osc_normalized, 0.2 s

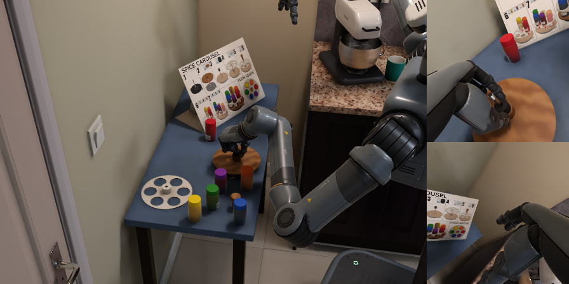R 532 -221 423, 0 0 -100, 64 -76 0, 96, tips 17 -13 122, 29 106 123, 6 107 125, -18 107 121. L 560 76 53, 1 -18 -98, -100 0 -1, 11, tips 16 -26 124, 25 -62 125, 6 -45 64, -14 -43 57. Camera -61 1255 1059, 41 -69 -59, -86 -51 -1

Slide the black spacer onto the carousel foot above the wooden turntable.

[0.000, 0.001, 0.000, 0.000, 0.000, 0.000, -1.00, 0.000, 0.000, 0.000, 0.000, 0.000, 0.000, 0.000, 0.000, 0.000, 0.000, 0.000, 0.000, -0.003, 0.005, 0.073, 0.000, 0.000, 0.000, 0.72, -0.002, 0.010, 0.000, 0.001, -0.015, 0.002, 0.000, 0.000, 0.000, 0.000, 0.000, 0.000]
